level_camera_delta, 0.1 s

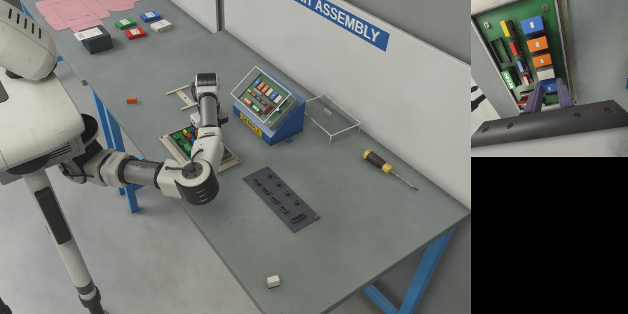R -94 991 1149, 0 100 0, 84 0 54, 27. Base. Camera 1044, -1 68 74, 100 1 0

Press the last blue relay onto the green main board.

R500507501500500500473 B500500500
